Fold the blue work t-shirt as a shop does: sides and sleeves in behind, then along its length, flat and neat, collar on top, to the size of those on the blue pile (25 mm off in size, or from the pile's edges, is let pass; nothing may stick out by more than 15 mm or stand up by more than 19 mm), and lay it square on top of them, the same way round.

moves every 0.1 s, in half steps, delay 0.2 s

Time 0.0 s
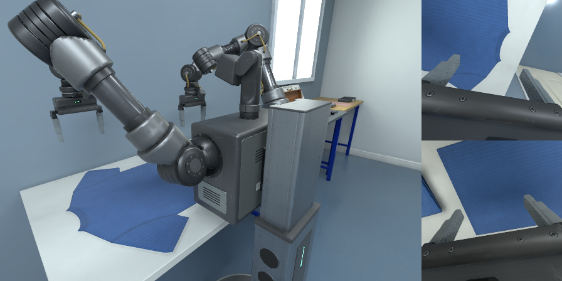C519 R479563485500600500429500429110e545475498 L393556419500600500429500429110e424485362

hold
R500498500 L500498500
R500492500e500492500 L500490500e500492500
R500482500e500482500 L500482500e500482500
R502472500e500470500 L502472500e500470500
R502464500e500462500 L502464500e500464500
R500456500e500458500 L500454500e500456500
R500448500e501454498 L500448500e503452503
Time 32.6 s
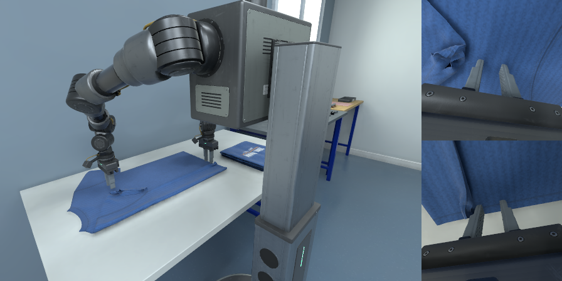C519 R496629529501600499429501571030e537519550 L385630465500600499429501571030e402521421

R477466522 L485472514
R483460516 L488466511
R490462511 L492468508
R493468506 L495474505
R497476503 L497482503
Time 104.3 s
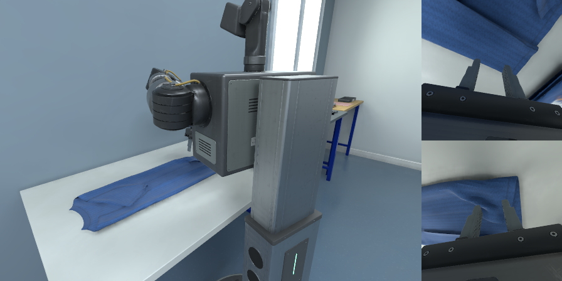C519 R472619544482596481568526568037e541532541 L500616505502600500557499582041e450518482

R503504505495500505504 L530528528501526504500
R501504506495500505500 L525538527500516502500
R501502506495500505500 L522546521
R501502504 L516544517e524546504
R500502502 L511532512e513540503
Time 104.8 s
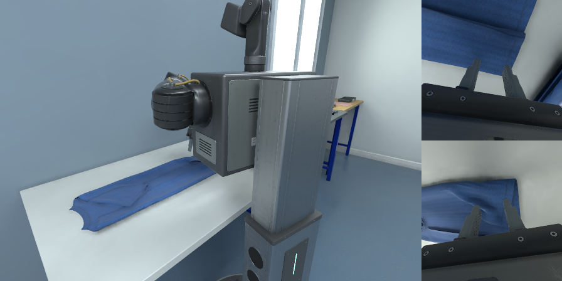C519 R472620546477595477567533567041e544534542 L506624512500600500571500571041e460522484

R500500500498500500500 L505516505e504526501
Le500508498
R500498500
L500500500
hold
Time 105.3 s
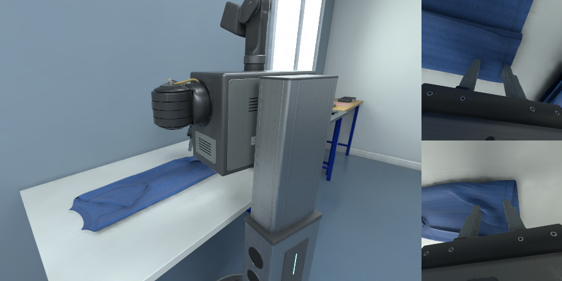C519 R473620546476594475566534566041e545534543 L508629514500600500571500571041e464529485

L500504500
L500510500
L500512500
L500512500
L500510498
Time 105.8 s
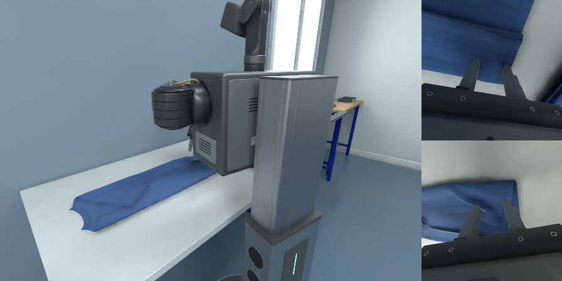C519 R473621546476594476566534566041e545534543 L508631514500600500571500571041e464530485

L500510498e498514499
Le496518499
hold
hold
hold
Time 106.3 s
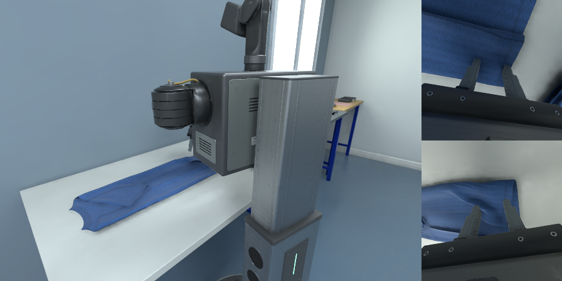C519 R473621546476594476566534566041e545534543 L508632514500600500571500571041e464533484

L497504497500500500494
L495504495500500500490
L492504494
L492504494498500500490
L495504495498500500494
L495504497500500500490
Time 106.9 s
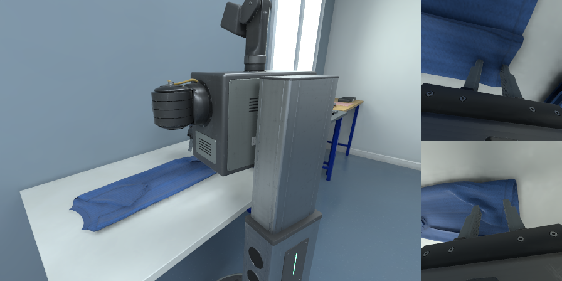C519 R473620546476594476566534566041e545534543 L508632513500600501571499571032e462533484

L495504497
L495504495500500500495
L495504495
L495504495499500502494
hold
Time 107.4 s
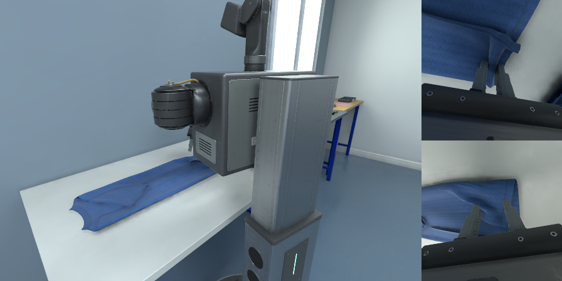C519 R473620546476594476566534566041e545534543 L507632512501600501571499571016e461533484

L495504497500500500496
L495504495
L495504495
L495504497
hold
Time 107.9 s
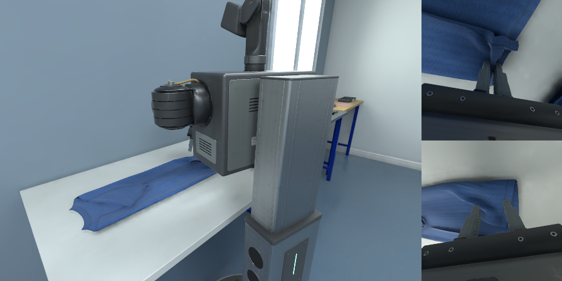C519 R473620546476594476566534566041e545534543 L506632511501600501571499571008e460533484

hold
hold
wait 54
R500500500502500500500 L498502499502500500500
R500500500503500497500 L498500499505500495500
R500502500505500495500 L498498499508500492500
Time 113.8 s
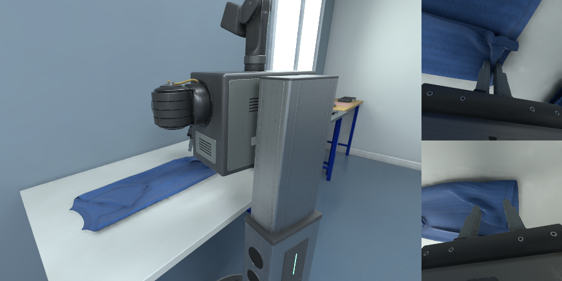C519 R473620546476594476566534567041e545534543 L506632511501600501571499571008e459533484

R498504499506500492500 L498496499513500486500
R498506500510500489500 L498494500518500483500
R498508500512500489500 L498496500521500478500
R500510498512500489500 L500496500521500476500
R501512498512500489500 L500496500521500478500e434516475
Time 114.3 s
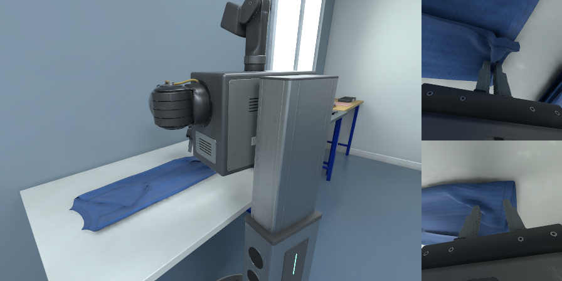C519 R473622546483597482569525568041e540533541 L505631511513598513570481569008e446534481

R500512500514500488500 L500496500520500481500
R500514500514500488500 L500498500517500484500
R500516500511500487500 L500498500513500486500
R500518500511500487500 L500498500508500490500
R500518500512500489500 L500500500505500495500
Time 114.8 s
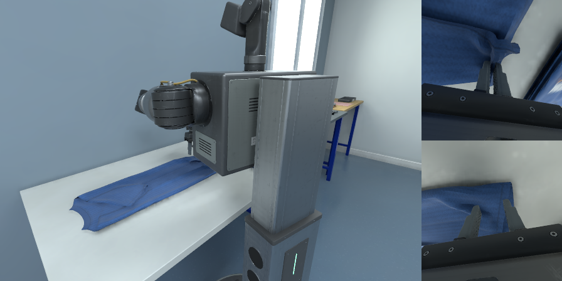C519 R473625546493599492570511570041e533533536 L505631511528592528565460565008e433539475

R500518500510500491500
R500516500507500494500 L502500500
R502512500
R502506500501500498500
hold
